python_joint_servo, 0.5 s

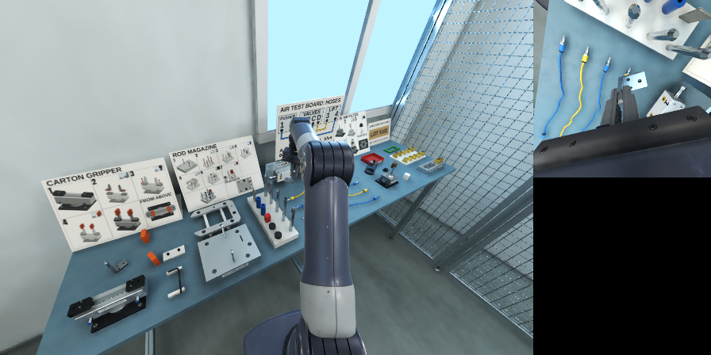R joints 13 47 47 0 86 -160, 624 -131 1059, 0 0 -100, 55 84 0, 6. Torso joints 512. Base. Camera 26 134 1550, 76 -17 -62, -22 -98 0
arm.servo_j([0.229, 0.820, 0.825, 0.003, 1.500, -2.790])
arm.gripper.move(0.006)
torso.move(0.512)
base.move(0.000, 0.000, 0.000)

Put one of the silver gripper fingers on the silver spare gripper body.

arm.servo_j([0.190, 0.650, 0.974, -0.004, 1.522, -2.040])
arm.gripper.move(0.000)
